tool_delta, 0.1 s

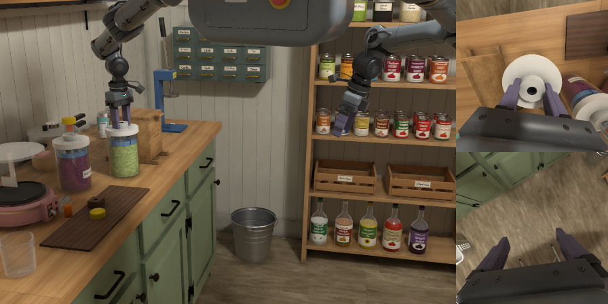R 351 415 1474, -27 96 12, 49 2 87, 94. L -389 464 1733, 0 100 0, -50 0 -86, 46. Base. Camera 657, 0 31 95, 100 1 0

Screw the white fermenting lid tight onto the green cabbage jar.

R500500500 L501499504500499551490 B500500500
